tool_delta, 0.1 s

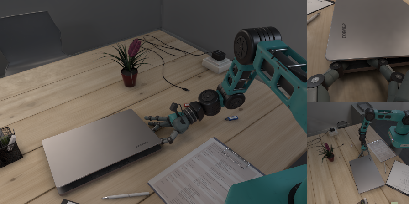R 17 649 611, -84 38 -39, -42 -1 91, 27, tips 0 -21 122, 19 86 109, 0 20 123, -19 86 109. Camera 676, 1 63 78, 100 -1 0

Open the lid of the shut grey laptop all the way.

R502499505498500498499t500500500i500501499m500500500r500501499
